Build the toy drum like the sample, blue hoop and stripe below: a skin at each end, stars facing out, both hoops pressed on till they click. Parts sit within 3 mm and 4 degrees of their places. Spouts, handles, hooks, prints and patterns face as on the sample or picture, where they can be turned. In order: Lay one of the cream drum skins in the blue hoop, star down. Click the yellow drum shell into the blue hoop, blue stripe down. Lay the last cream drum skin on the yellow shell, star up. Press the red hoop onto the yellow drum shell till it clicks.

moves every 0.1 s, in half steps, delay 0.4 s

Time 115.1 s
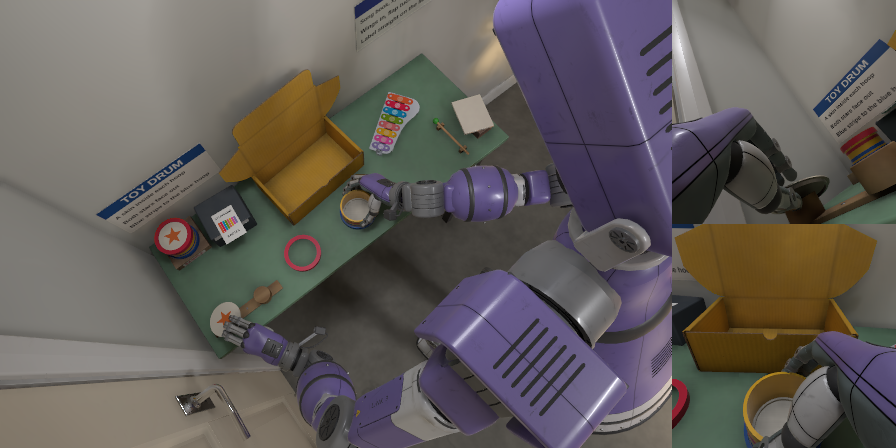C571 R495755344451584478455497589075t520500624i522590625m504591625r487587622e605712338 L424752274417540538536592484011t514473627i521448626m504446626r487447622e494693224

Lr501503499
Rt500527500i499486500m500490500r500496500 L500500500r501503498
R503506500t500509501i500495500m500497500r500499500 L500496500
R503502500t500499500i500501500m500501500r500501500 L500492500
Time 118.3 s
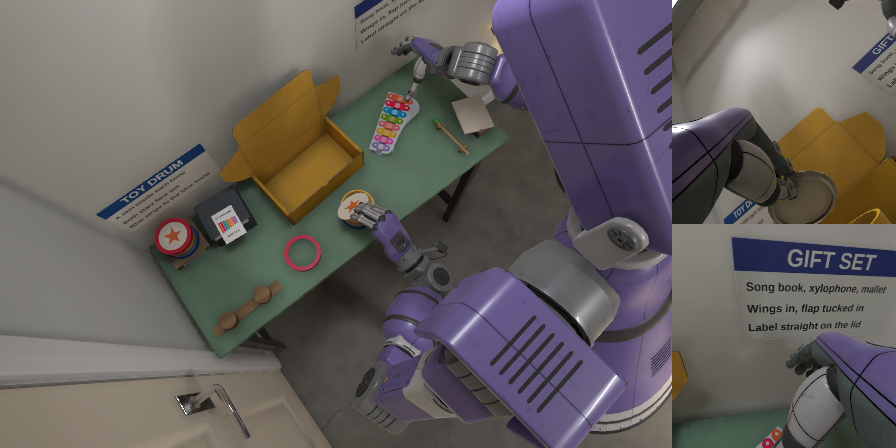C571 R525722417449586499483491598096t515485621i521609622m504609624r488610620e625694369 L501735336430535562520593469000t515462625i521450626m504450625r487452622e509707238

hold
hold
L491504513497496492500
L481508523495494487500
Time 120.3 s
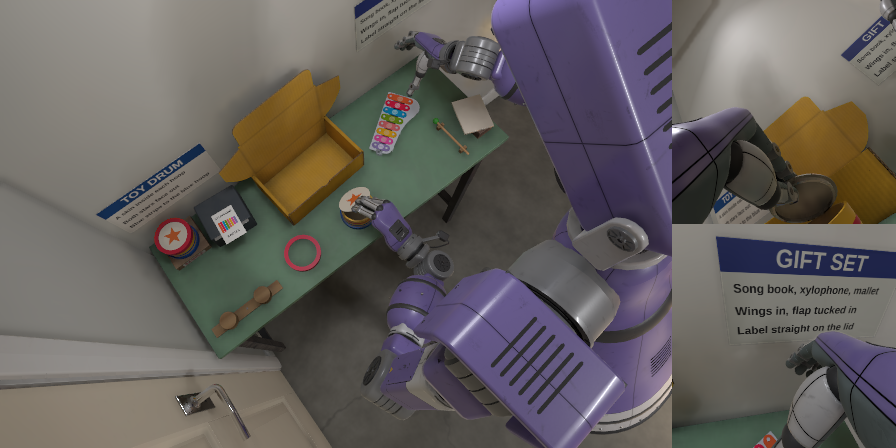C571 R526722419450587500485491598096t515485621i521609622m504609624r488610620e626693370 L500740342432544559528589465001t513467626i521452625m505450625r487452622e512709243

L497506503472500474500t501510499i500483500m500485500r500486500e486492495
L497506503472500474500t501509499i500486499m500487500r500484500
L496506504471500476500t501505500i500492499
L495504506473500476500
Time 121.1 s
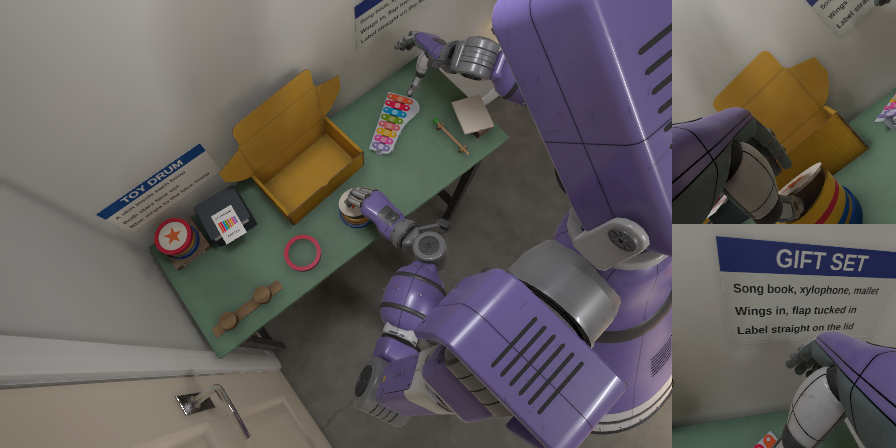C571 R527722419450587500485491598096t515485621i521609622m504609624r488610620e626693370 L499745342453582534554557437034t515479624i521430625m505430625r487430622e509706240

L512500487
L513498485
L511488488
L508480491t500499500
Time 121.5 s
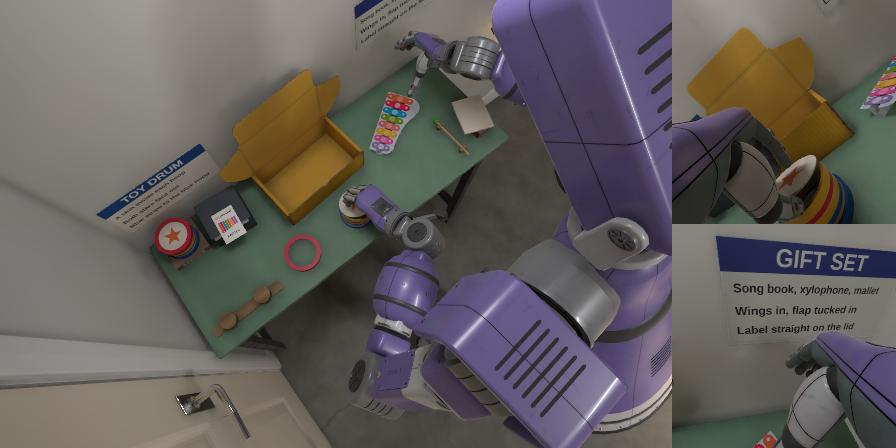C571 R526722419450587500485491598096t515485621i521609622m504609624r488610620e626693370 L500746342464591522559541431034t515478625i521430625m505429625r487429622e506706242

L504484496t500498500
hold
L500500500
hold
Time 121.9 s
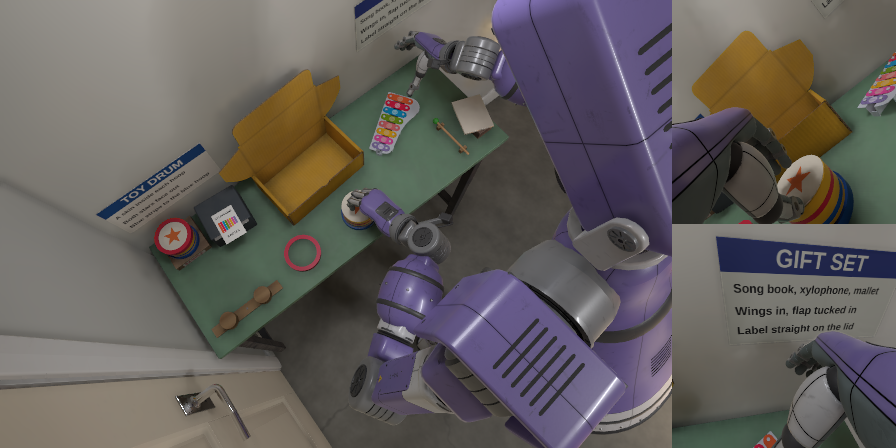C571 R526722419450586500485491598096t515485621i521609622m504609624r488610620e626693370 L502744339464591522559541431034t515478625i521430625m505429625r487429622e506706240

L500498500
L500492500
L500482500
L496464499500496497500
L487448496498494493500e486494506
L470448491497488489500e479490508
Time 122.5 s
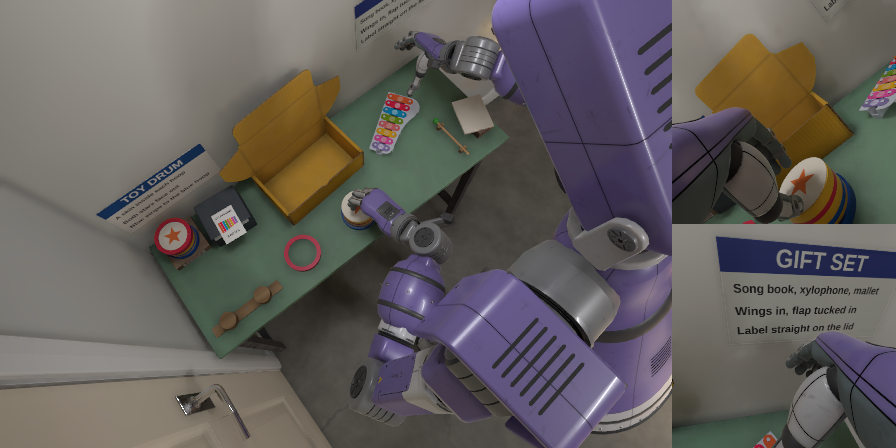C571 R526722419450587500485491598096t515485621i521609622m504609624r488610620e626693370 L503743339464591522559541431032t515477625i521430625m505429625r487429622e506706240

L453460484496482483500e476488505
L435482479495478479500
L421504471493478478500
L413520464493478478500
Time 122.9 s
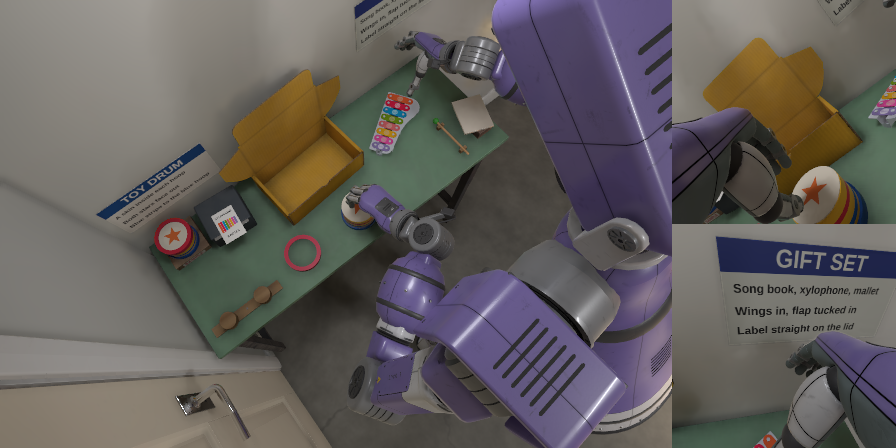C571 R527722419450586500485491598096t515485621i521609622m504609624r488610620e626693370 L502736338466592521562539432032t515477625i521430625m505429625r487429622e505705240

L412530463495480479500
L412538463496482480500e470472473
L415544466498482482500e473474476
L415552471499482480500
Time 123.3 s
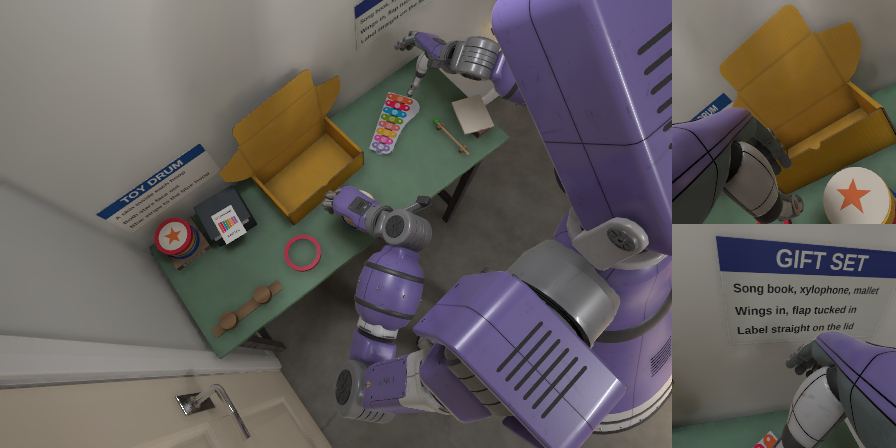C571 R527722419450586500485491598096t515485621i521609622m504609624r488610620e626693370 L488731333477596513576526441032t515477625i521430625m505429625r487429622e499702239

L420558478501484482500
L427558485502488483500
L433558490502490486500
L452546497501492490500
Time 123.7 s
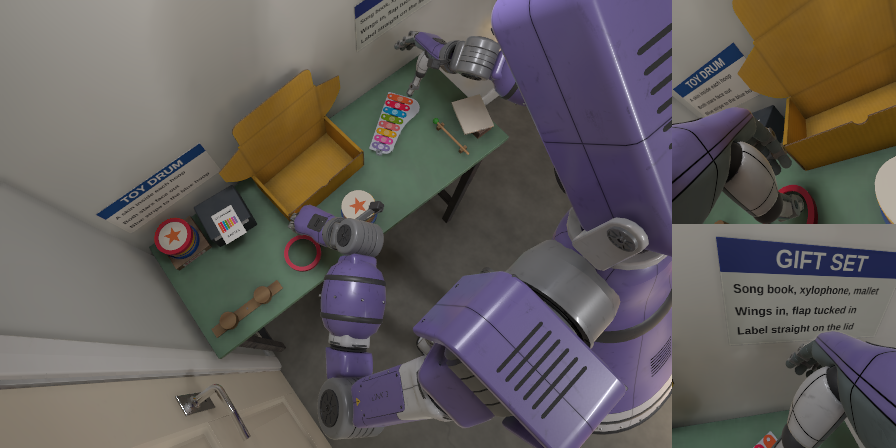C571 R526722419450586500485491598096t515485621i521609622m504609624r488610620e626693370 L470740325491599508587512452032t515477625i521430625m505429625r487429622e494696234

L470532500501494493500
L486514501
hold
hold
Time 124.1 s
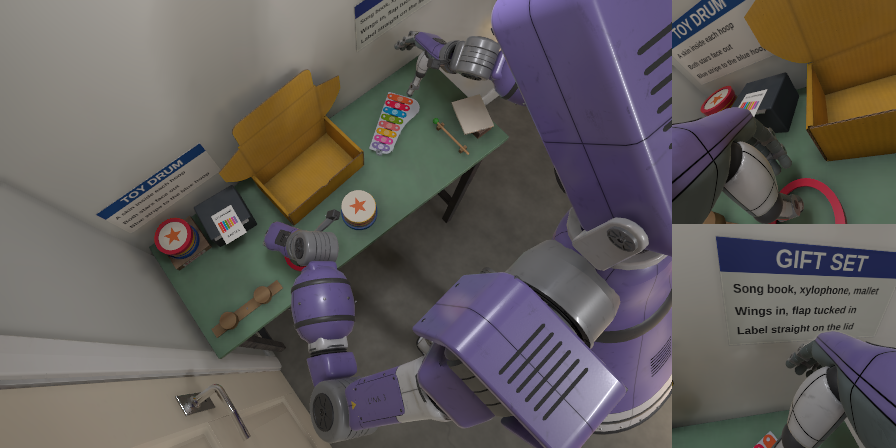C571 R527722419450587500485491598096t515485621i521609622m504609624r488610620e626693370 L454752322504600508592500461032t515477625i521430625m505429625r487429622e491695234

hold
L500510500
L500520500501500501500
L501524499
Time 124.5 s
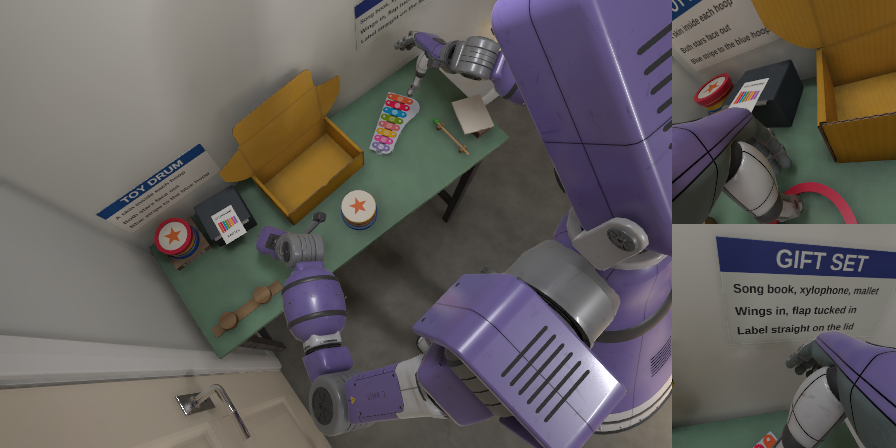C571 R526722419450587500485491598096t515485621i521609622m504609624r488610620e626693370 L450757322507599509593497464032t515477625i521430625m505429625r487429622e491695236

L501522499
L500512500
L500506500
Lm499500500
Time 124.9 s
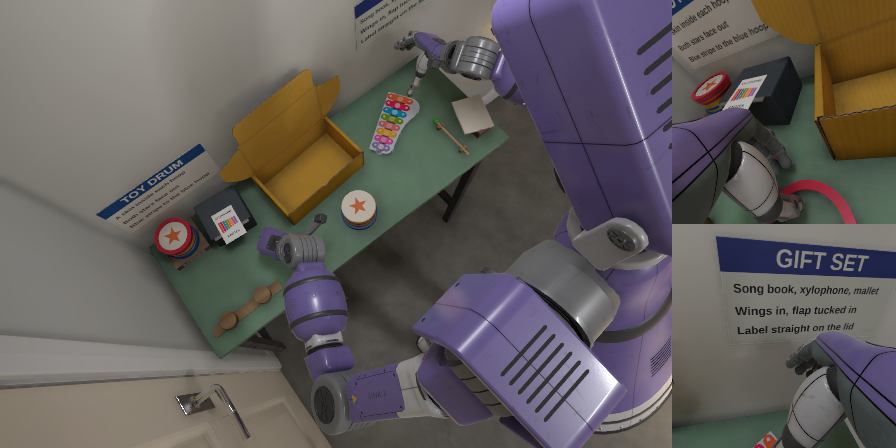C571 R526722419450587500485491598096t515485621i521609622m504609624r488610620e626693370 L451759322506599509593498464032t515477625i521430625m505429625r487429622e492696237

hold
L500502500
hold
Lt500496500i500502500m500502501r500504500
Lt500494500i500504501m500504501r500506500
Li500504500r500506500
Lt500495500i500506500m500505500r500506500
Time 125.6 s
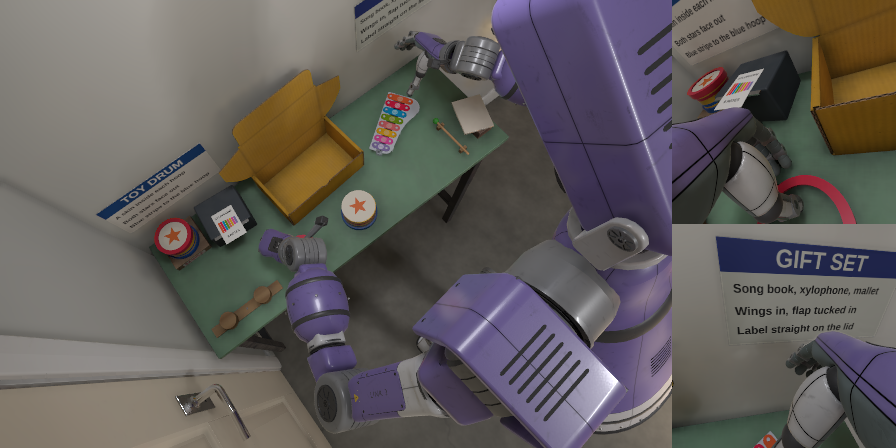C571 R527722419450587500485491598096t515485621i521609622m504609624r488610620e626693370 L450762322506599509593498463032t515477625i521430625m504430625r487429622e493697237

Lt500495500i500506500m500505500r500506500
Lt500495500i500505500m500505500r500506500
Lt499495500i500506500m500505500r500506500
Lt499495500i500506500m500505500r500506500
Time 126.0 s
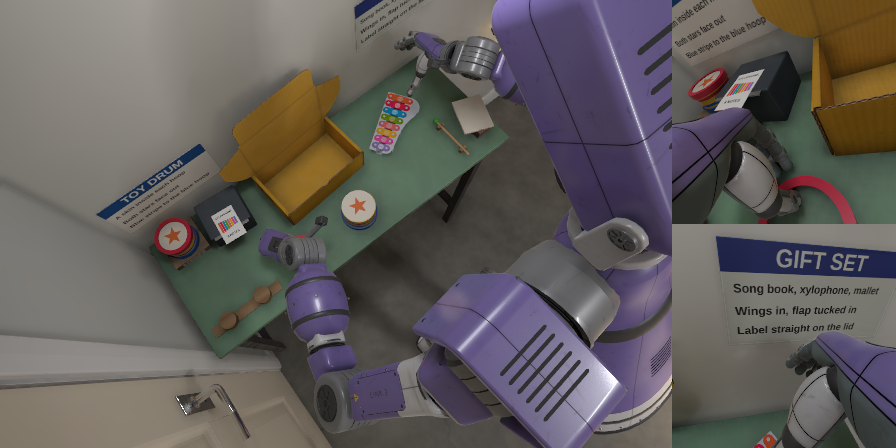C571 R527722419450587500485491598096t515485621i521609622m504609624r488610620e626693370 L450761322506599509593498463023t515471625i521434626m504433625r487435622e493697237

Lt500495500i500506500m500505501r500506500
Lt500494499i500507499m500504500r500505499
Lt500499499i500501499m500505500
Lt501493498i500505498m500501499r500502500
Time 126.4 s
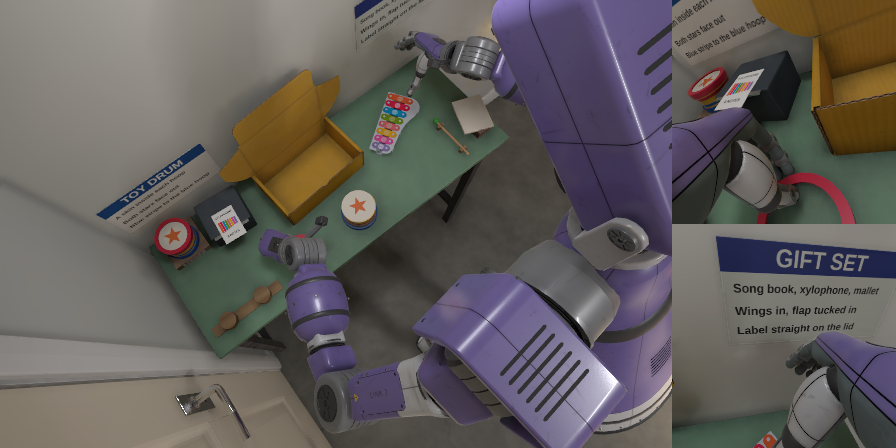C571 R527722419450587500485491598096t515485621i521609622m504609624r488610620e626693370 L450762322506599509593498463010t515465625i521441626m504440625r487443622e493697237

Lt502485495i500508497m500502499
Lt502478492i499512496m500503498
Lt502477491i499513495m500505498
Lt502479492i499514495
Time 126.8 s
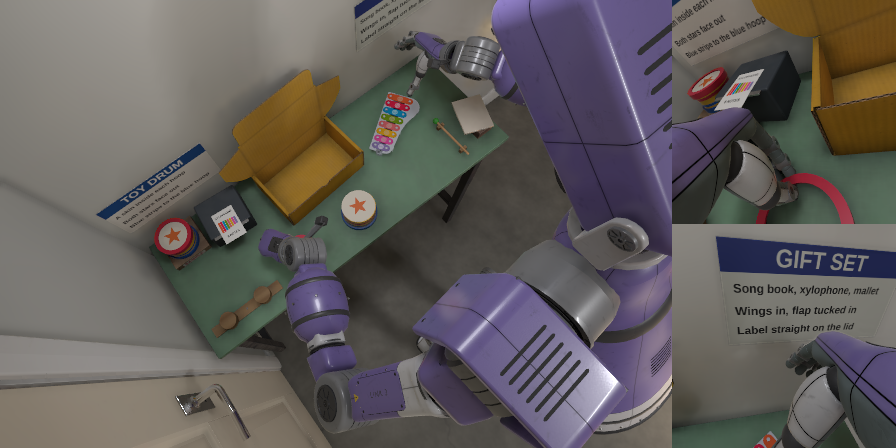C571 R527722419450587500485491598096t515485621i521609622m504609624r488610620e626693370 L450762322506599509593498463006t515464625i521444626m504444625r487449621e493697237

Lm501505498
Lr500501499
hold
L500500500
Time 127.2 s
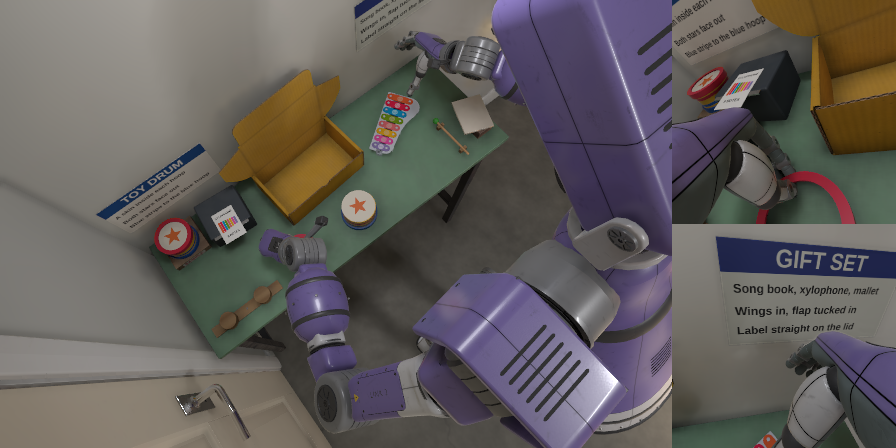C571 R527722419450586500485491598096t515485621i521609622m504609624r488610620e626693370 L451762322506599509593498463003t515462624i521444626m503444625r487449622e493697237

L500492500
L501480501
L506458503t503479492r501503499e485486489
L516438504500502503500
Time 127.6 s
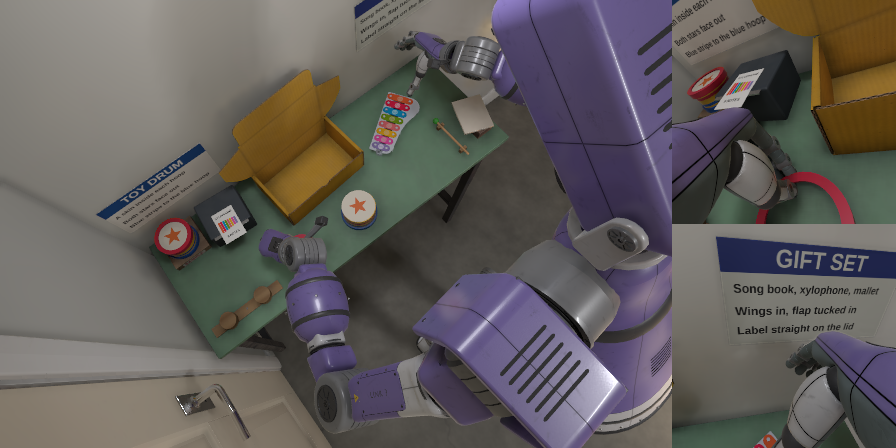C571 R527722419450586500485491598096t515485621i521609622m504609624r488610620e626693370 L451762322506599509593498464003t515462625i522444626m504444625r487449622e493697237

L536430508
L557432517500502503500
L574448532500504503500
L583468546500504500500
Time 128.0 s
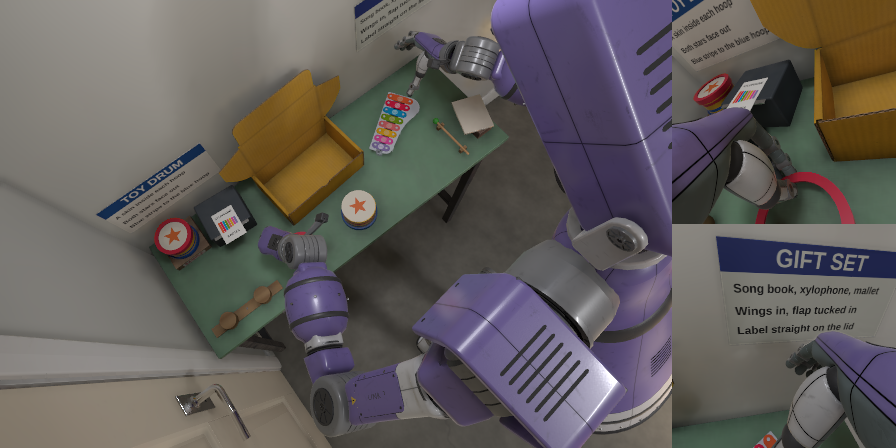C571 R526722419450587500484491598096t515485621i521609622m504609624r488610620e626693370 L452755322506599510593498463003t515462625i522444626m504443625r487450621e491695236

L585486561501504499500e522528553
L578502569501506499500e524526563
L574516573501506499500e531528567
L565524568500506500500e533526565
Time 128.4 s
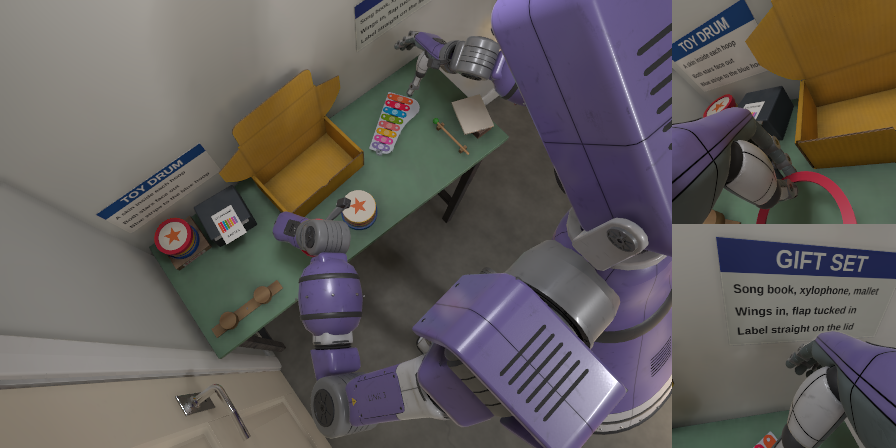C571 R526722419450586500485491598096t515485621i521609622m504609624r488610620e626693370 L465742327504599510592501461003t515462625i522444626m504444625r488450621e492696236

L550522552e526518548
L533514535500504500500
L515506516501502499500i498515494
hold
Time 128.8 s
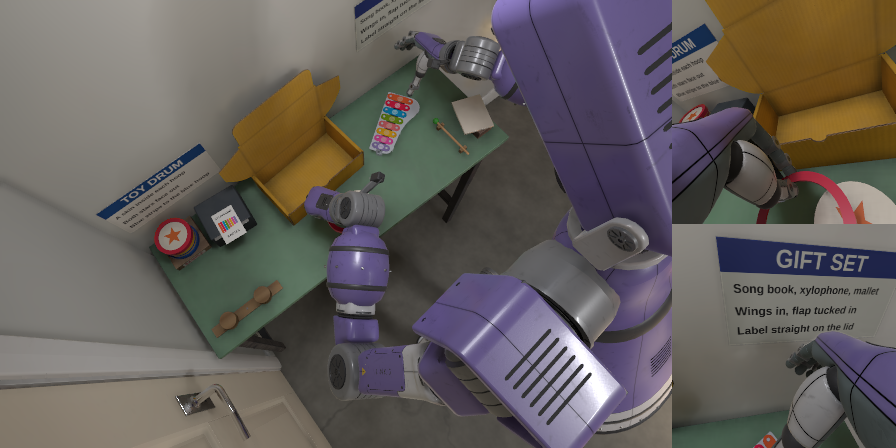C571 R526722419450587500485491598096t515485621i521609622m504609624r488610620e626693370 L482743342505599510591500458003t515462625i522444626m504444625r488450621e498702248

hold
hold
hold
L500506503495500506500
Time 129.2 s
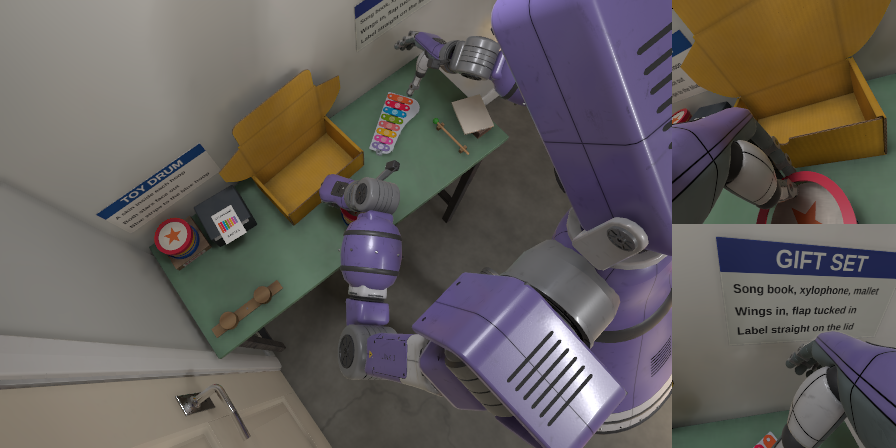C571 R526722419450586500485491598096t515485621i521609622m504609624r488610620e626693370 L488746348505599510590500456003t515462625i521444626m504444625r488450621e502704256

L502510504488500510500
L502510504489500509500
L501508501
L498506496499500501500
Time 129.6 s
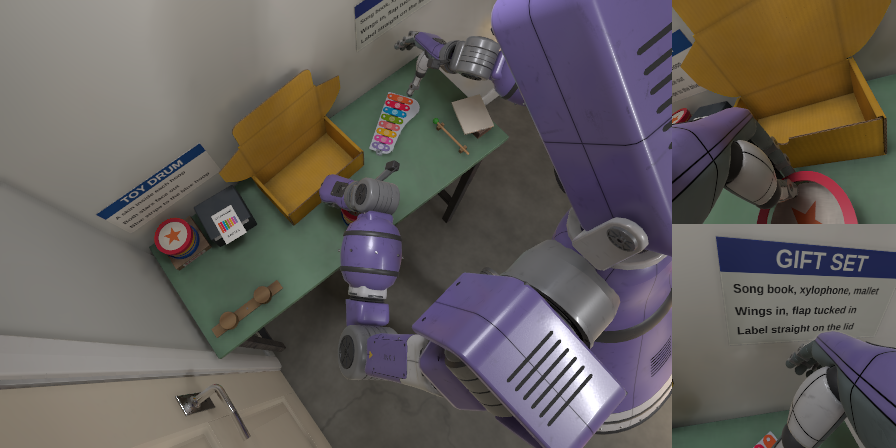C571 R526722419450587500485491598096t515485621i521609622m504609624r488610620e626693370 L488746348505599510590500456003t515462625i520444626m504444625r488451621e502704256

L498504493
L497504494
L498504496
L498504496503500497500r500501500
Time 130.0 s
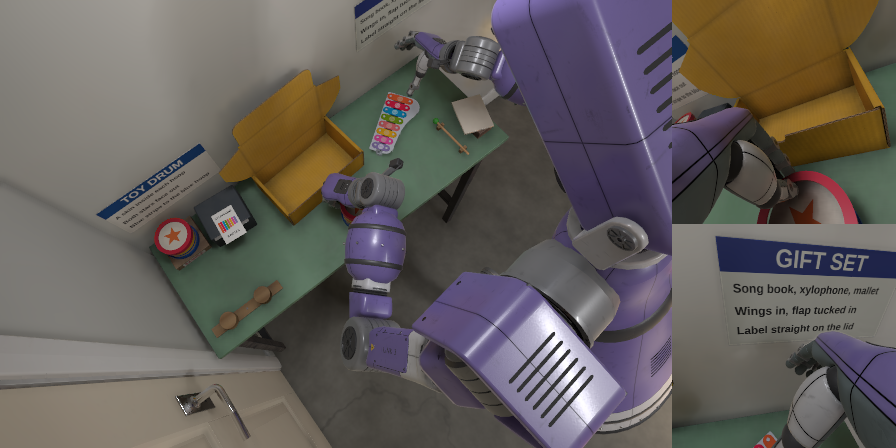C571 R527722419450587500485491598096t515485621i521609622m504609624r488610620e626693370 L488748348500600504590502456003t515462625i520444626m504444625r488451621e503705259

L498506496508500494500
L498506496511500494500
L498506496513500495500t502480492r500499500
L498506496508500497500
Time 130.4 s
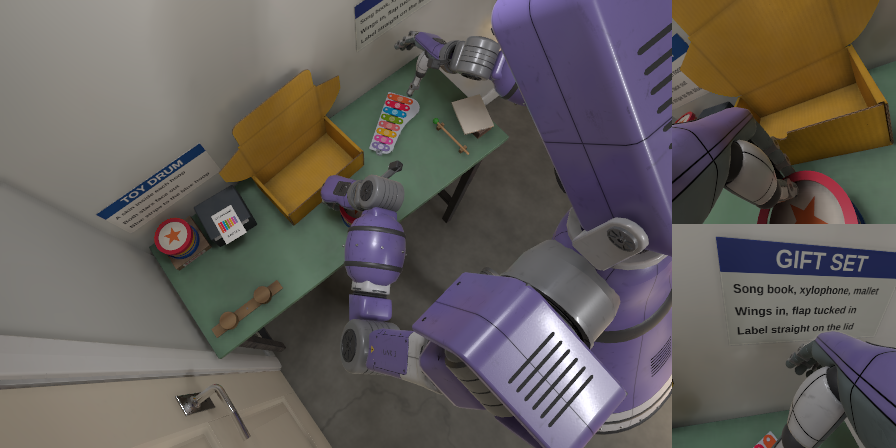C571 R527722419450586500485491598096t515485621i521609622m504609624r488610620e626693370 L487749347500600505590502456003t515462625i520444626m504444625r488451621e503705258

hold
Lt501480492r500502499
L500506500
hold
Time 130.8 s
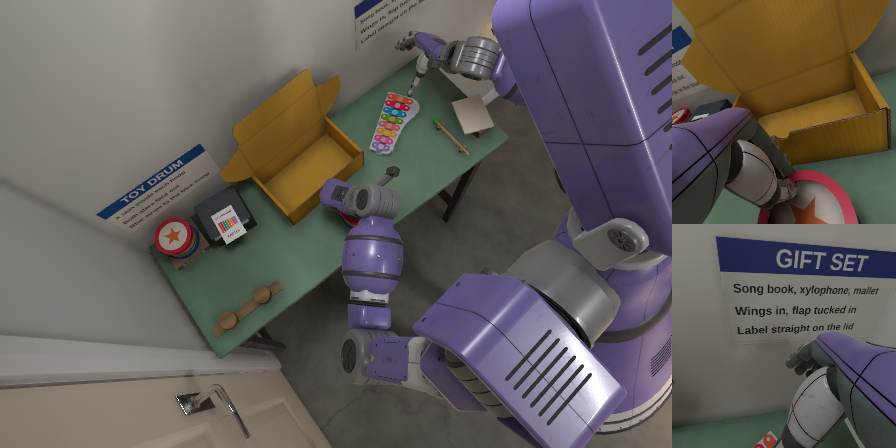C571 R527722419450586500485491598096t515485621i521609622m504609624r488610620e626693370 L487749347504599513590502456003t515462625i520444626m504444625r488450622e503705254

L501502499500500503500
L501500499502500504500
L501500499503500506500
L501500499503500508500
L500500500
hold
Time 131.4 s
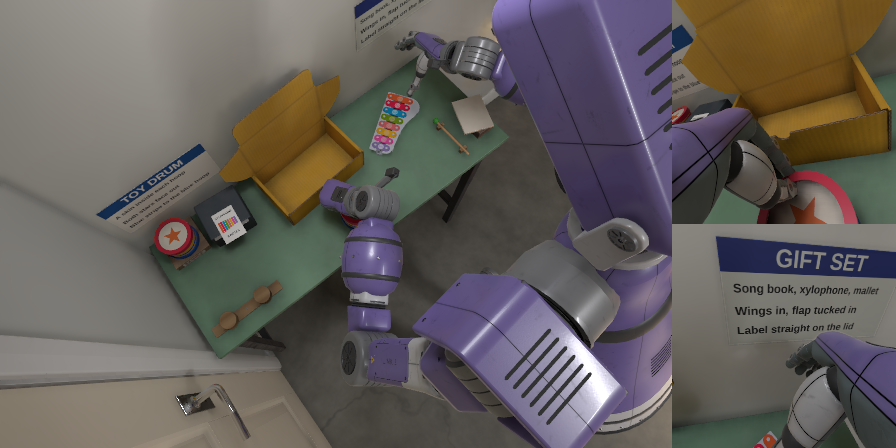C571 R527722419450587500485491598096t515485621i521609622m504609624r488610620e626693370 L487749347503599513590503456003t515461624i520444626m504444625r487451621e503705253

hold
L497500503t501490497i500508497m500502499r500501500
L496498502t501500500i500501500m500501500r500501500
Lt500501500i500499500m500499500r500499500
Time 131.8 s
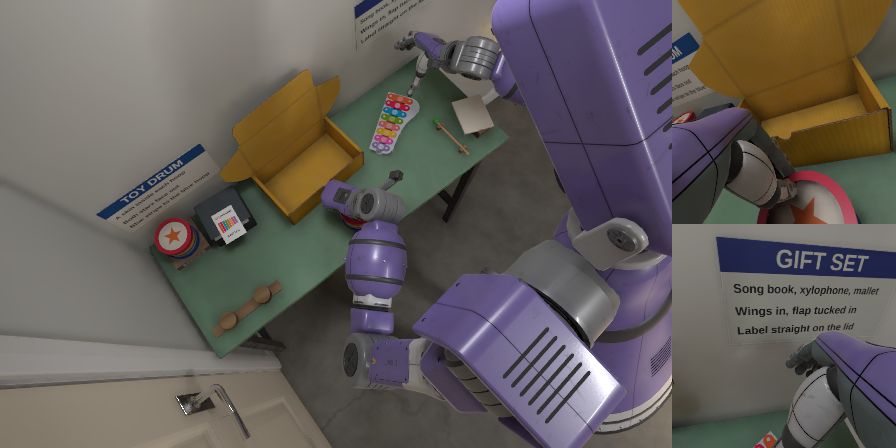C571 R527722419450586500485491598096t515485621i521609622m504609624r488610620e626693370 L487749347499599515590508456003t515462624i520444626m504444625r487451621e503705252

Lt500501500i500498500m500498500r500498500
L500498500t500501500i500498500m500497500r500496500
L500496500t500502500i500497500m500497500r500496500
L500492500t500507499i500492499m500492500r500487500
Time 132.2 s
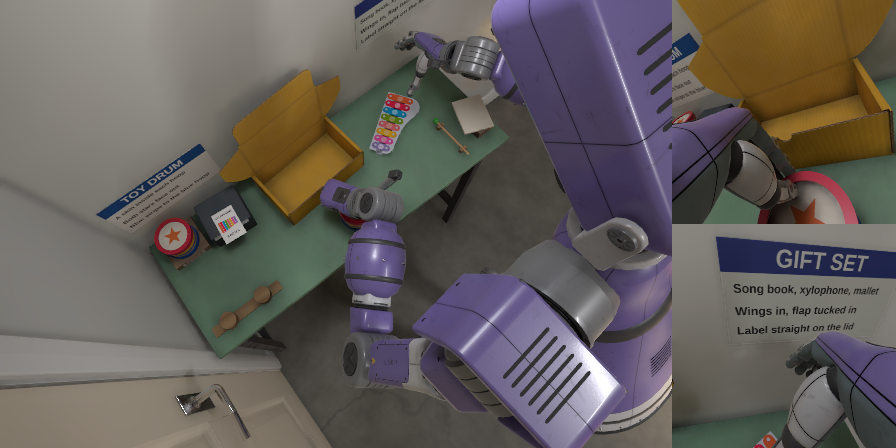C571 R526722419450587500485491598096t515485621i521609622m504609624r488610620e626693370 L486748347499599515590508456005t515463625i520443627m504444625r487451621e503705253

L501488501t500512499i500488499m500487500r500483500
L507488498497500500500t500516499i500485499m500486500r500481500
L514490497494500500500t500517500i501484500m500485500r500482500
L521494495490500499500t500518500i501484500m500483500r501486501
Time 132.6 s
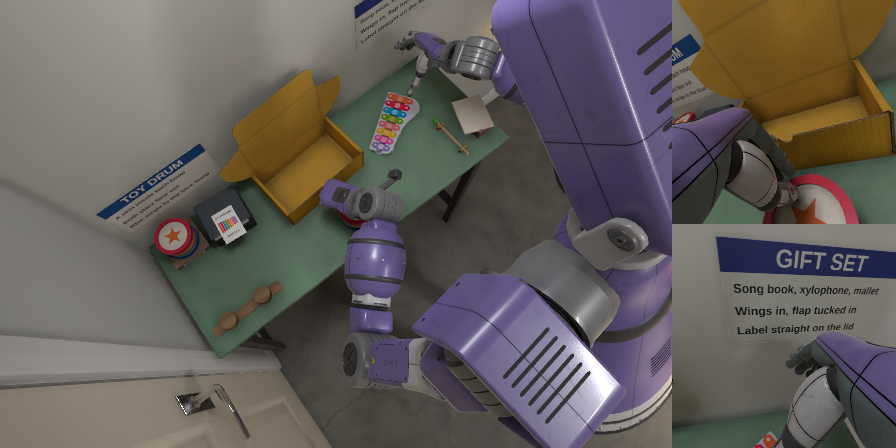C571 R526722419450586500485491598096t515485621i521609622m504609624r488610620e626693370 L486748347499599515590508456011t515466625i520440626m504440625r487446621e503705253

L528498493487500499500r500487500e503500514
L531500490486500501500m500494500
L529500492486500501500
L524502495490500499500
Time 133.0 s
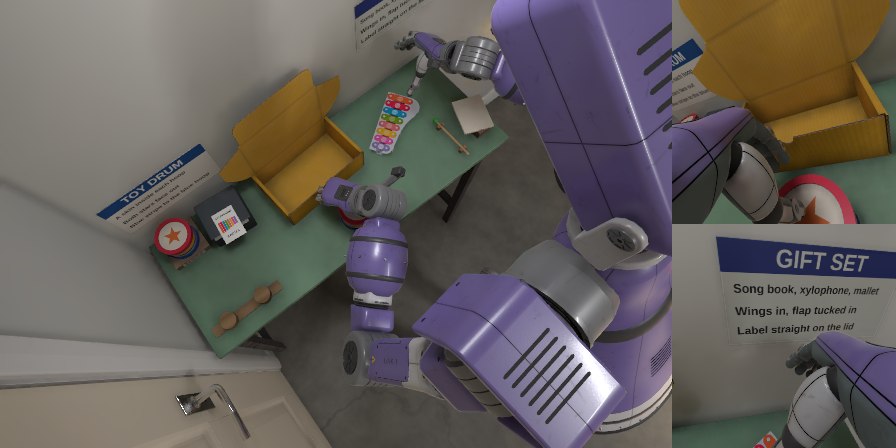C571 R526722419450587500485491598096t515485621i521609622m504609624r488610620e626693370 L488745346499599512590507456048t515484624i521421626m504422625r487423621e503705253

L517500496493500499500
hold
hold
L500500500
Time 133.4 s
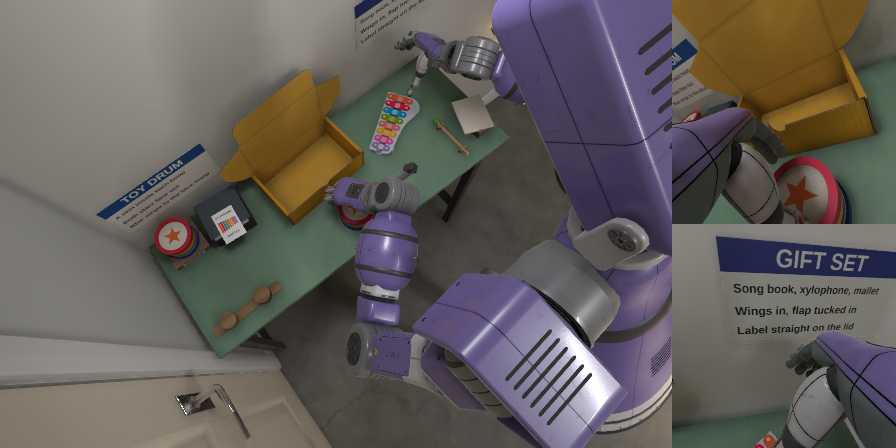C571 R527722419450587500485491598096t515485621i521609622m504609624r488610620e626693370 L495745344499600503590502456066t515494624i521413625m504413625r487413621e505706257

hold
L500502500
L499510501
L494518503
L496524502
L499526501
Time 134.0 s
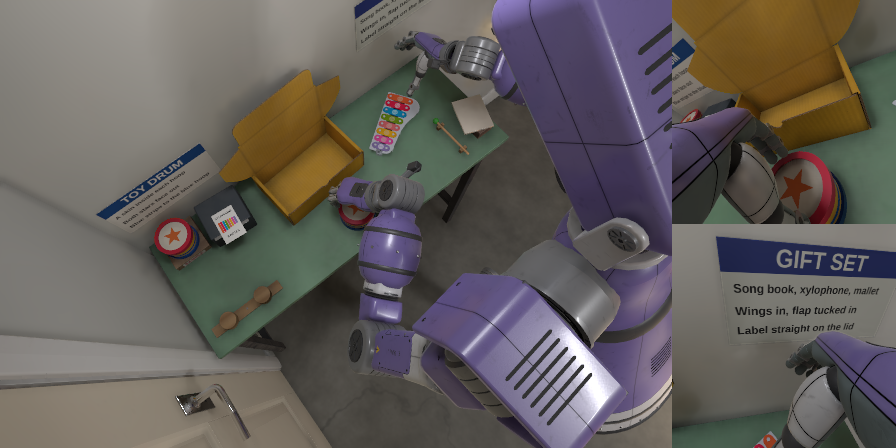C571 R526722419450586500485491598096t515485621i521609622m504609624r488610620e626693370 L496745344499600500590501456066t515494624i521413625m504413625r487412621e506706258

L501528499
L503532497
L501536496t501497501m500498501
L503538494
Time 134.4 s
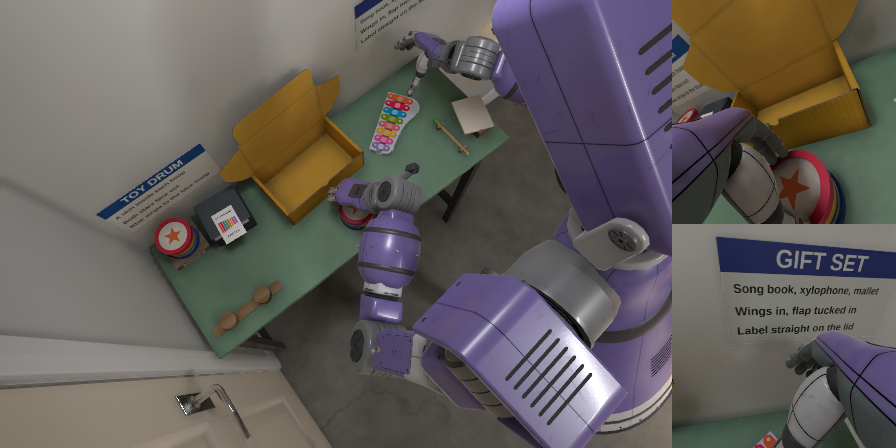C571 R527722419450586500485491598096t515485621i521609622m504609624r488610620e626693370 L495748344499600501590502456067t515495624i521413625m504414625r487412621e506706258

Lt502496501m501497502
L504536493497500503500t503495501m501496503
L504526493i500499500
L504512493t503494501m501495503
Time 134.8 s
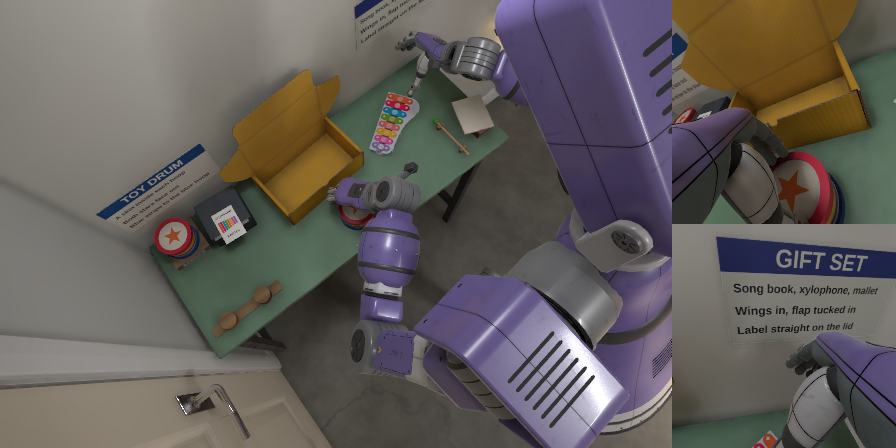C571 R527722419450586500485491598096t515485621i521609622m504609624r488610620e626693369 L495748345500600501590501456068t514497624i521413625m503415624r487412621e506706258

L503498494e496498496
L500486497t502496501e492496500
L500484500t500499500
Lt499502500m500502499
L500498500t499503500m500503499
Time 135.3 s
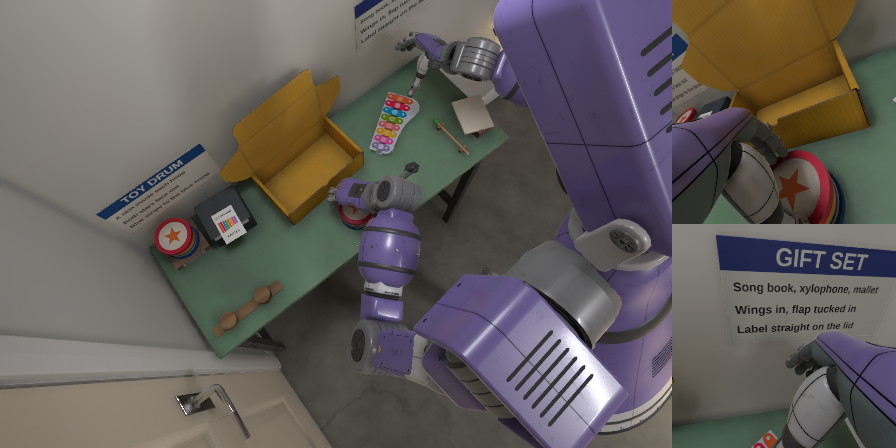C571 R527723419450587500485491598096t515485621i521609622m504609624r488610620e626693369 L496748344499600500590501456066t515494624i521413625m504413625r487412621e507707258

hold
Lt499502499
hold
L500498500
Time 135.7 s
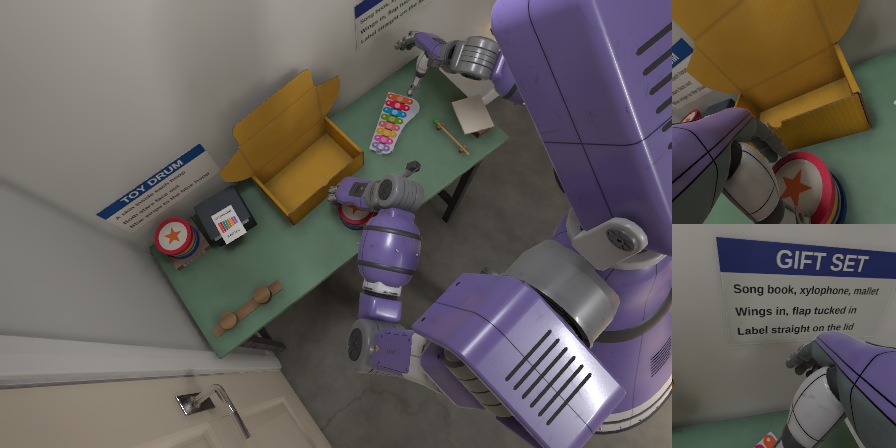C571 R526722419450586500485491598096t515485621i521609622m504609624r488610620e626693370 L496746344499600500590501456065t516491625i521412625m505410627r487412621e506706258

L500492500
L500480500503500500500
L503466497507500498500
L505450491513500495500
L506438484521500492500
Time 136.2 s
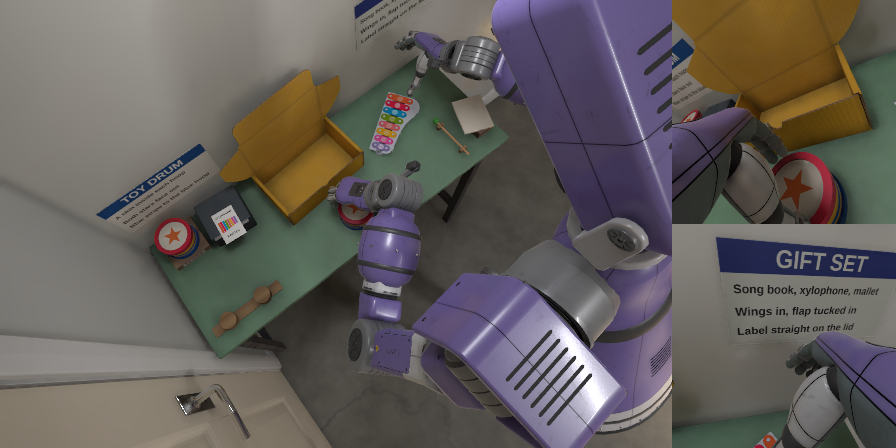C571 R526722419450586500485491598096t515485621i521609622m504609624r488610620e626693370 L496745344499600500590501456067t515494624i521412625m505412626r487412621e505706258

L509430476525500490500e487494452
L513428465524502489500e485490448
L511438467519502491500e488492457
L510456474511500494500e493494472
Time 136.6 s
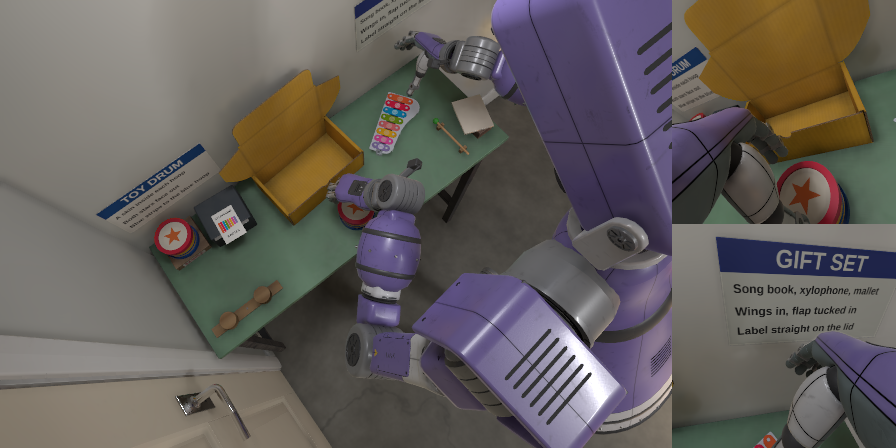C571 R526722419450586500485491598096t515485621i521609622m504609624r488610620e626693370 L496737343501600508590502456067t515494624i521412625m505412626r487412621e505706256

L506474484504500496500e497496486
Le498498496
hold
hold
